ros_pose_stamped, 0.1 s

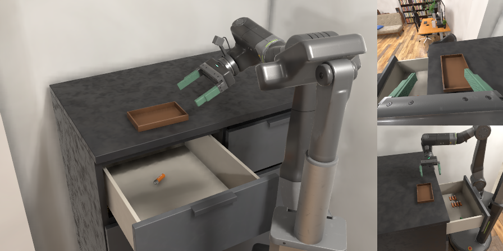R 291 361 294, -60 67 -44, 75 67 0, 110. Camera -800 39 841, 83 25 -50, 28 -96 -1
pose: {position: {x: 0.2907, y: 0.3607, z: 0.2942}, orientation: {x: -0.346, y: -0.775, z: -0.217, w: 0.482}}
gripper: {position: 0.1095}

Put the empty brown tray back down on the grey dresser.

pose: {position: {x: 0.2714, y: 0.3380, z: 0.3004}, orientation: {x: -0.345, y: -0.776, z: -0.216, w: 0.483}}
